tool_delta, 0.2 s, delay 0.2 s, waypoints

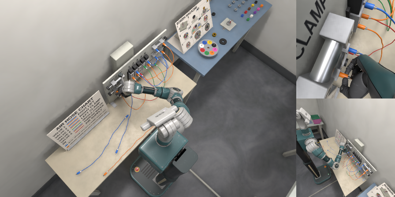R -152 1521 672, -70 70 -16, 52 64 56, 0, tips 18 35 105, 19 57 107, 7 44 67, -9 40 60, -20 39 54. Base. Camera 1702, 4 92 39, 100 -4 0

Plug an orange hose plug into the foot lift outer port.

R502499499499497503500t502516491i503483489m500500497r500500498l500501498 B500500500
